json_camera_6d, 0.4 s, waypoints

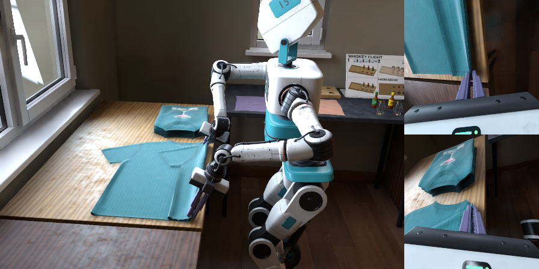R 21 37 2047, -24 32 92, 90 43 9, 5. L -35 279 1477, -42 82 39, 90 42 9, 8. Base. Camera 1651, 2 -92 -39
{"right": {"position": [0.021, 0.037, 2.047], "rotation": [0.360, -0.847, 0.390, 0.900, 0.425, 0.092], "gripper": 0.005}, "left": {"position": [-0.035, 0.279, 1.477], "rotation": [0.093, -0.387, 0.917, 0.902, 0.424, 0.087], "gripper": 0.008}, "base": [0.000, 0.000, 0.000]}

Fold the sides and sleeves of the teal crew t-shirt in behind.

{"right": {"position": [0.020, 0.036, 2.047], "rotation": [0.358, -0.849, 0.389, 0.902, 0.422, 0.090], "gripper": 0.026}, "left": {"position": [-0.035, 0.279, 1.477], "rotation": [0.093, -0.386, 0.918, 0.903, 0.421, 0.086], "gripper": 0.025}, "base": [0.001, 0.000, 0.000]}
